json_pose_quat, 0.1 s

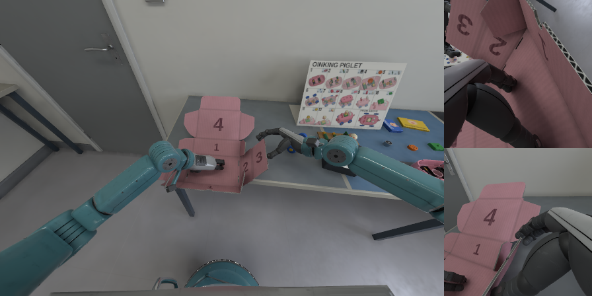R 526 -156 873, 0 80 -60, 100 1 2, 81, tips 14 -1 124, 22 95 126, 4 95 125. L 498 54 773, 39 4 -92, -13 99 -1, 96, tips 15 12 123, 21 -108 123, 5 -106 125. Base. Camera 175 -1 1284, 65 -1 -76, -2 -100 0
{"right": {"position": [0.526, -0.156, 0.873], "rotation": [0.309, -0.626, -0.641, -0.320], "gripper": 0.081, "thumb": [0.014, -0.001, 0.124], "index": [0.022, 0.095, 0.126], "middle": [0.004, 0.095, 0.125]}, "left": {"position": [0.498, 0.054, 0.773], "rotation": [0.198, -0.067, 0.978, 0.006], "gripper": 0.096, "thumb": [0.015, 0.012, 0.123], "index": [0.021, -0.108, 0.123], "middle": [0.005, -0.106, 0.125]}, "base": [0.000, 0.000, 0.000]}

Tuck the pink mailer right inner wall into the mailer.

{"right": {"position": [0.538, -0.176, 0.848], "rotation": [0.334, -0.590, -0.668, -0.306], "gripper": 0.082, "thumb": [0.015, -0.002, 0.124], "index": [0.021, 0.094, 0.126], "middle": [0.004, 0.094, 0.125]}, "left": {"position": [0.496, 0.054, 0.789], "rotation": [0.177, -0.133, 0.975, -0.015], "gripper": 0.095, "thumb": [0.031, 0.002, 0.126], "index": [0.022, -0.111, 0.121], "middle": [0.004, -0.106, 0.125]}}
